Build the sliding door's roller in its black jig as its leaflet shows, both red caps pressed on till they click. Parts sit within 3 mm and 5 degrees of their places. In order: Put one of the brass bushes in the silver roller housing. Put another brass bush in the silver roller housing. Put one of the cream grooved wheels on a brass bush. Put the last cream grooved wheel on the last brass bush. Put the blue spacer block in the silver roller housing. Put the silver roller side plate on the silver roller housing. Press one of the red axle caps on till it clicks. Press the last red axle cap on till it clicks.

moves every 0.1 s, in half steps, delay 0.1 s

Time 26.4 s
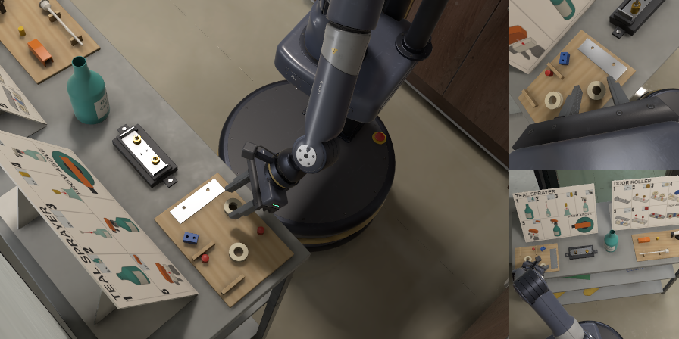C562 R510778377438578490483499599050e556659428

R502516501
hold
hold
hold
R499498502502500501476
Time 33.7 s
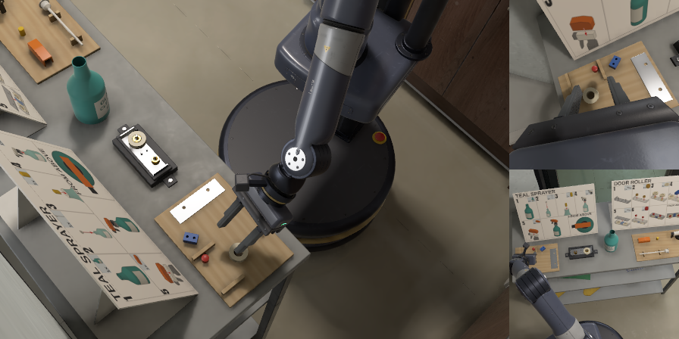C562 R511770353449578464441498581050e554658429

R511516491
hold
hold
hold
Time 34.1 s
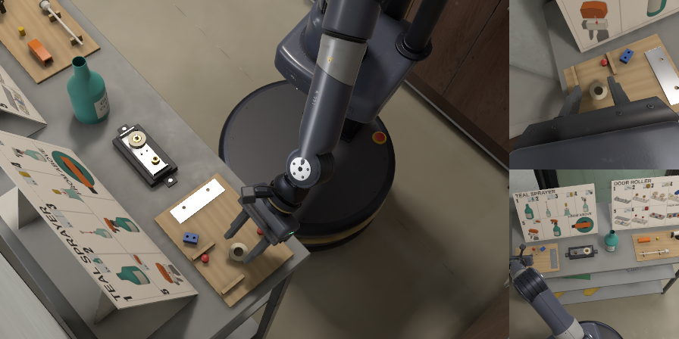C562 R514773351451578462438499579050e555661426

hold
hold
R498498503
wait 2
R499498502
hold
R499500502
R501516503499500502500
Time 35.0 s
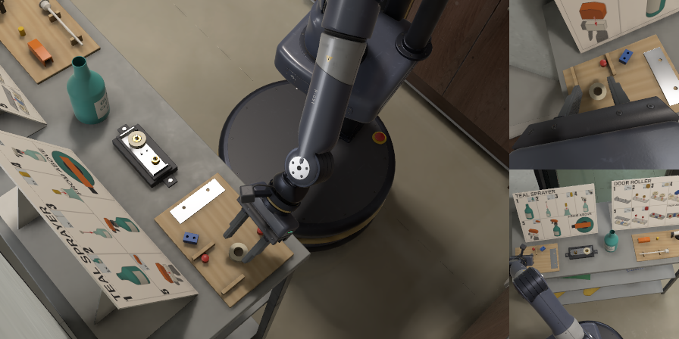C562 R513773351451578462438499579050e555661426

R501530503499498502500
R501534503
R499526502
R499514502
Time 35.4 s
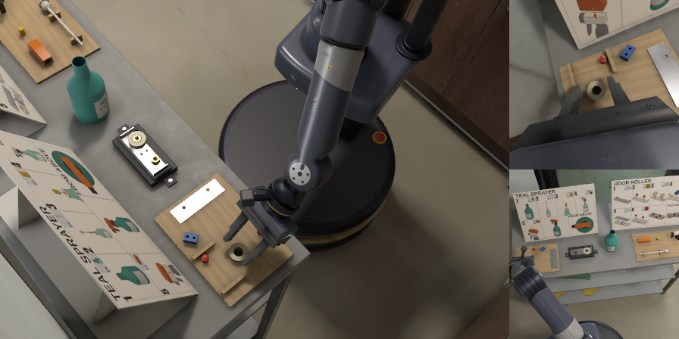C562 R513778351451578462438499578050e554663423

R501504503
hold
hold
R499498502500500500476
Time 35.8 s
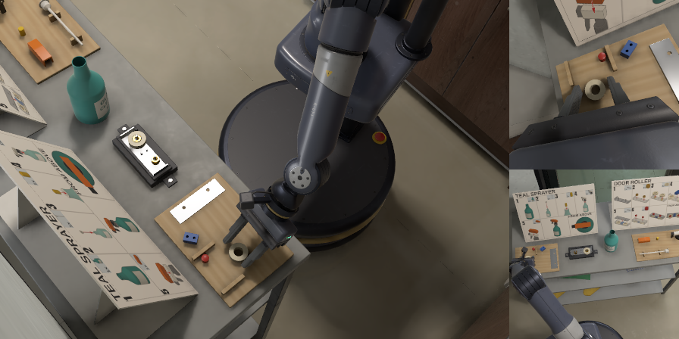C562 R514781351450578462438499578050e554665422

hold
hold
hold
R499496502
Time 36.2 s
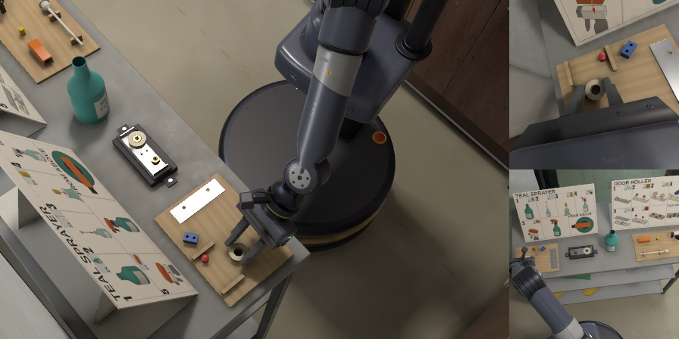C562 R513781351450578462438499578037e554665422

R499486502
R498472503497500501500
R490452515493492503500
R477436530491484503500
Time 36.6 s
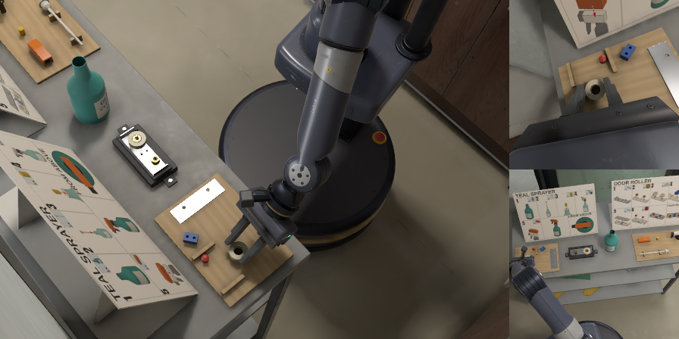C562 R513778351450578461438499578037e554663424

R460438548493472503500
R444450563498464503500
R437468571502462504500
R434478574503460502500
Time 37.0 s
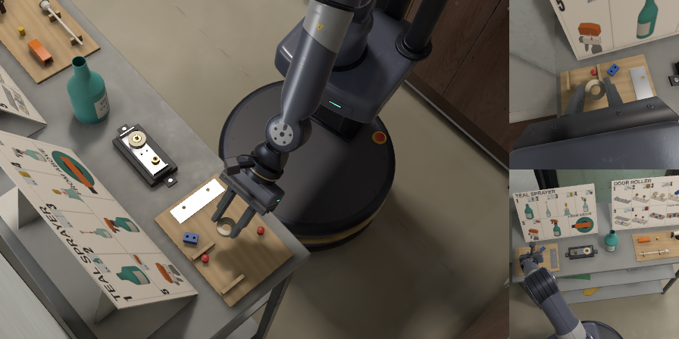C562 R505766361457575449424501565037e550653438

R433486576503460502500
R433492576502460504500
R435500577502462504500
R434506574503462502500
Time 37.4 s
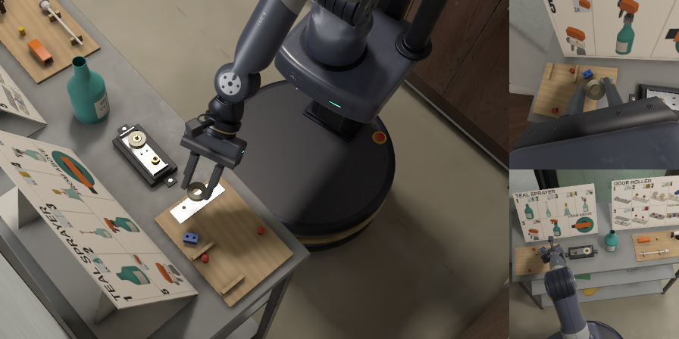C562 R491762377473575440408498539037e540650451

R432514574504460501500
R437522571504460501500
R446534565504464498500
R459540549503472495500
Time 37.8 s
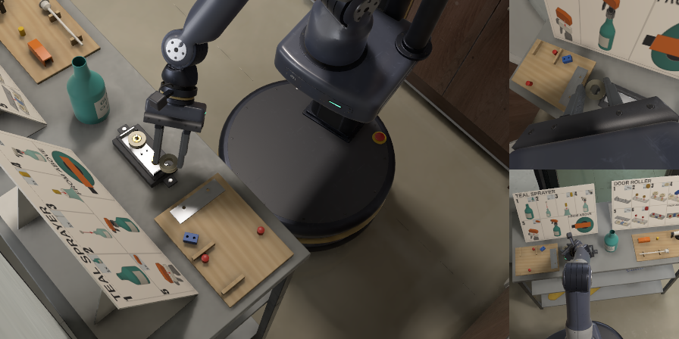C562 R476765393491576436401496509037e527653458

R475538529503484495500
R490528510502494497500
R499514502
R500502500500500500500
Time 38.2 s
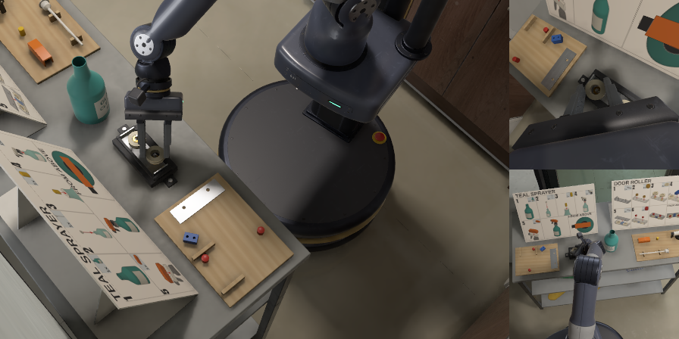C562 R470773400503578437400500495037e516659459

R500498500
hold
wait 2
R503498499
hold
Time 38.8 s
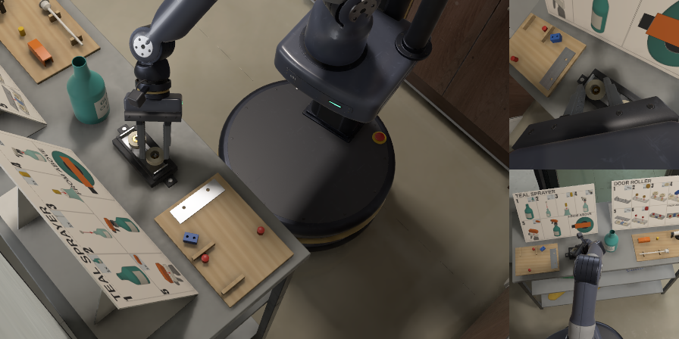C562 R470774400503578437400500495037e516660459

hold
hold
R500502500
R498504499
R498504499
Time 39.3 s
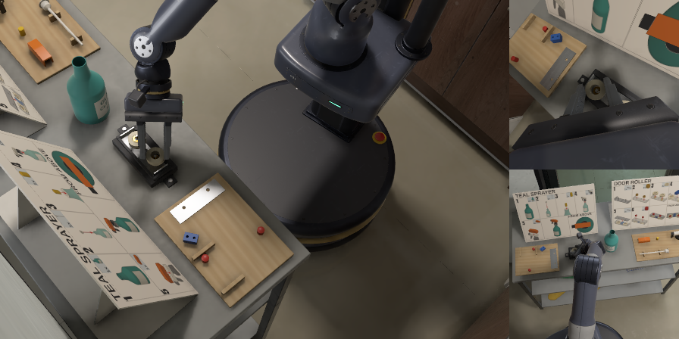C562 R470774400503578437400500496037e516660459

R500506500
R502508501
R502508501
R501512503
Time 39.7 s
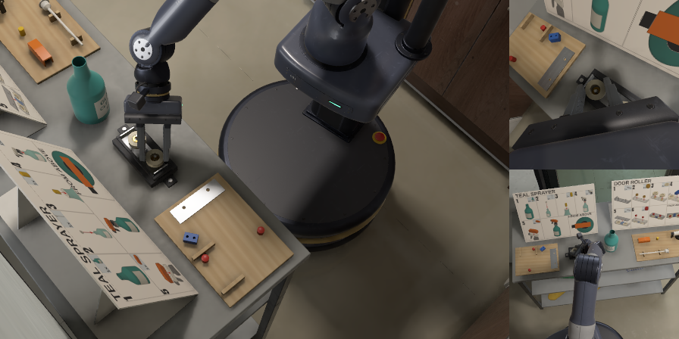C562 R470775400503578437400500496037e515661458

R501512503500500500500
R500510500
R502508501
R502508501
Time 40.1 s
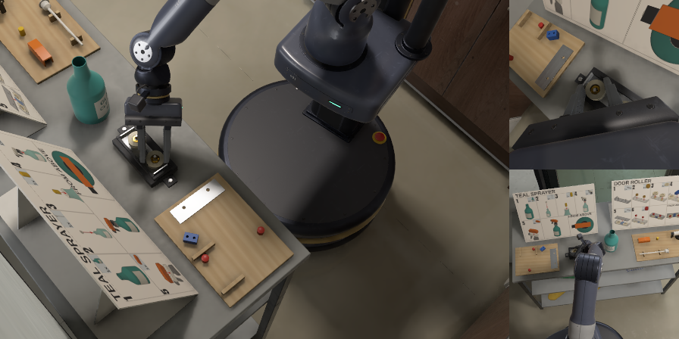C562 R470777400503578437400500495037e514662458

hold
hold
R500502500
hold
R500502500500500500510
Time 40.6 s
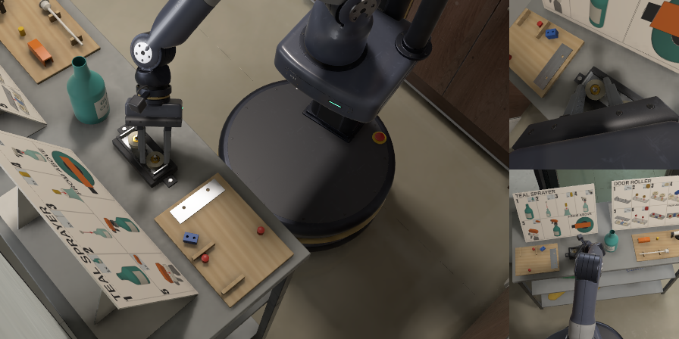C562 R470778400503578437400500496037e513662458

R500502500500500500509
hold
hold
R502492501
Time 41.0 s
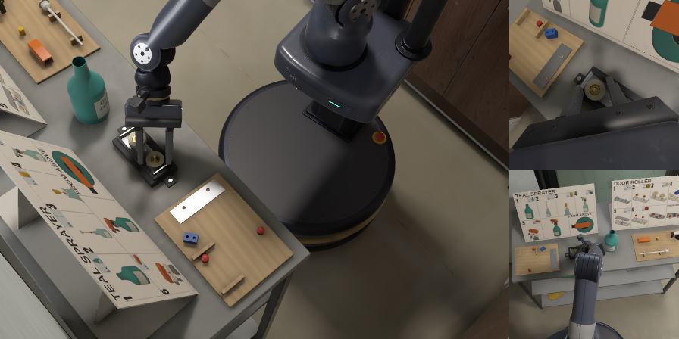C562 R470778400503578437400500495046e513663458

R502482501
R508468488
R517456468500504500500
R529456444500508500500
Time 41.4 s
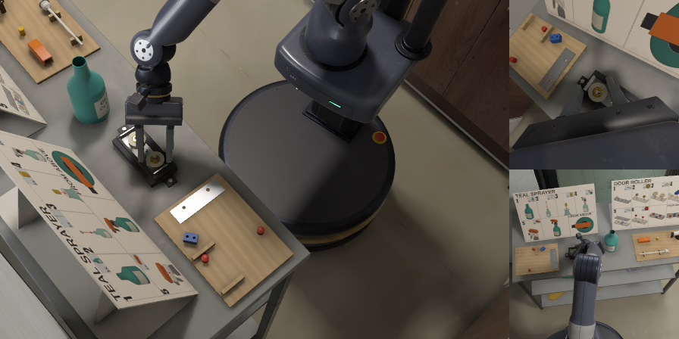C562 R471774398502578437400500496046e515661458

R538468427500510500500
R543480416500512500500
R546488413500512500500
R546496413500512500500
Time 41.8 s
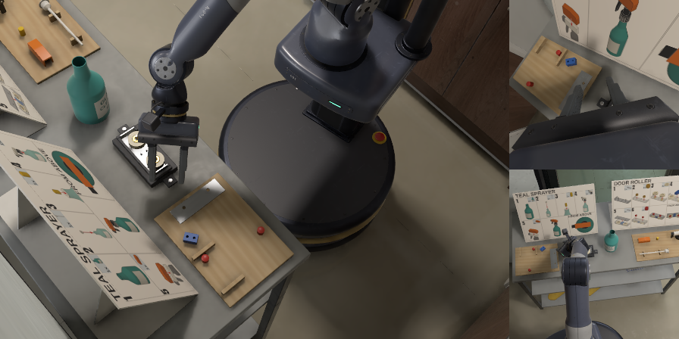C562 R479768381497578437400500504046e524657452

R545502410498514499500
R540510418498512499500
R535518432500510500500
R525522449
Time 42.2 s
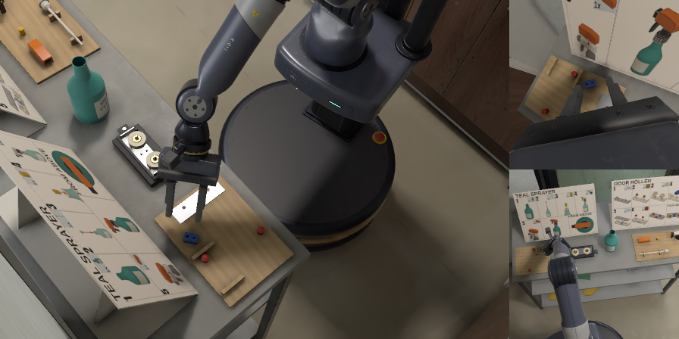C562 R488769363492578438401500513046e530658442

R514522476499504502500
R503514495
R502506501500500500500
hold
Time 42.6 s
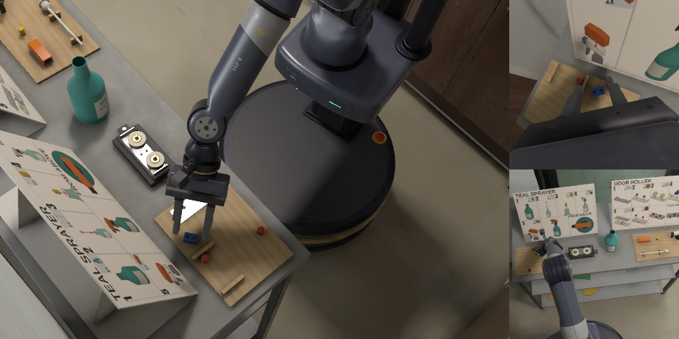C562 R491773357489578438401499516046e531661437

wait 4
R499498502
hold
hold
hold
R501516503
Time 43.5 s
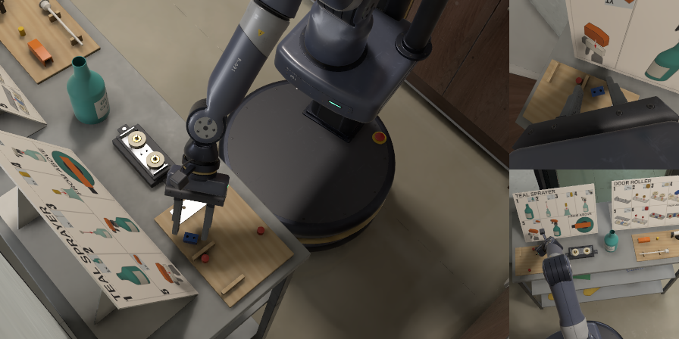C562 R491773358490578438401499516046e531662437

R501532503
R501536503
R501526503
R501514503
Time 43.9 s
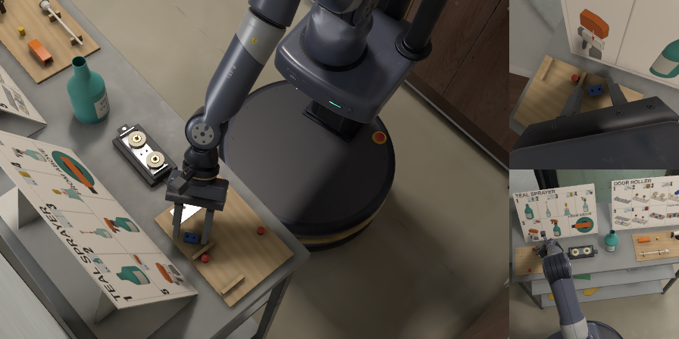C562 R491780358490578438401500516046e529665434

hold
hold
hold
R500498500498500499470
hold
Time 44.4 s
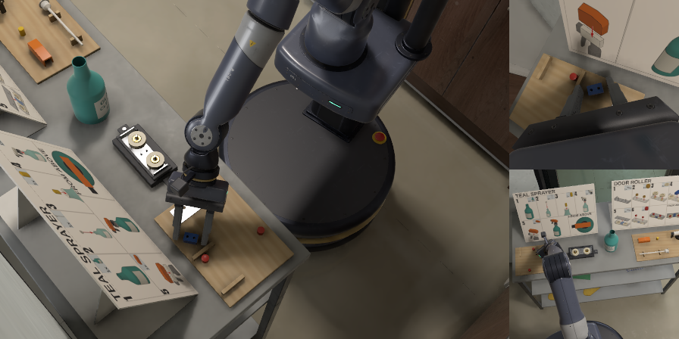C562 R491781358490578438401500515046e528666433

R501498503500500500500
hold
hold
hold
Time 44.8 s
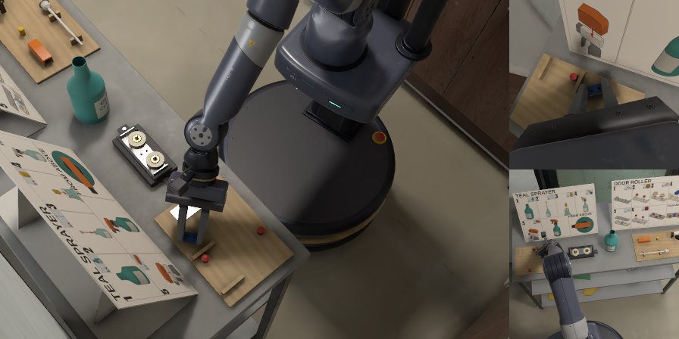C562 R491781358490578438401500515027e528666433

R500492500
R500478500499500502500
R496462509496510502500
R487450525493530503500
R477452540495546504500
